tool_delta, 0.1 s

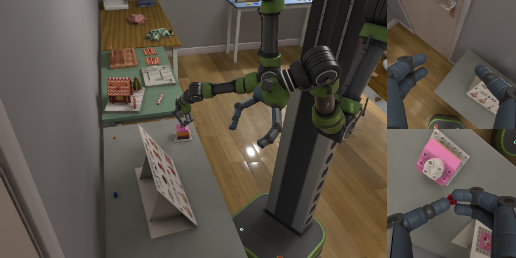R -58 979 1389, -8 100 3, 78 8 -62, 3, tips 0 -10 129, 12 9 130, -12 10 131. L 139 489 653, -51 71 -49, -73 -6 68, 71, tips 0 44 145, 12 -44 146, -12 -44 146. Base. Camera 1843, 0 59 81, 100 0 0

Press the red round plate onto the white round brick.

R535483509500502492497t500501500i500498500m500498499 L500500500500500500500t500500500i500500500m500500500 B500500500
